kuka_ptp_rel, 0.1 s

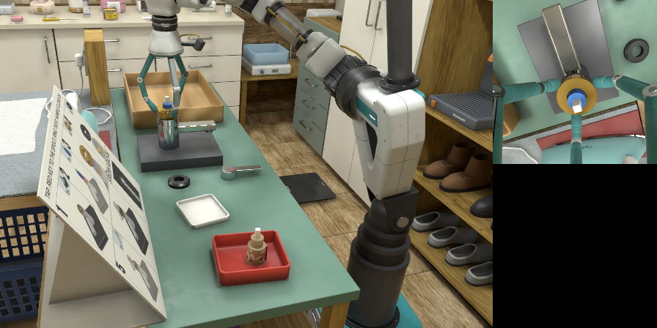R joints 143 45 -106 109 120 -94 14, 574 -193 136, 0 0 -100, 68 73 0, 48, tips 0 -28 198, 28 16 198, -26 18 198. Torso joints 181. Base. Camera 597 908 585, -18 -86 -48, -98 18 5

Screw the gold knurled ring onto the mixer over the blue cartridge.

PTP_REL {A1 0.85, A2 -0.30, A3 -1.20, A4 -0.13, A5 0.53, A6 0.69, A7 11.49}
GRIP(32.7)
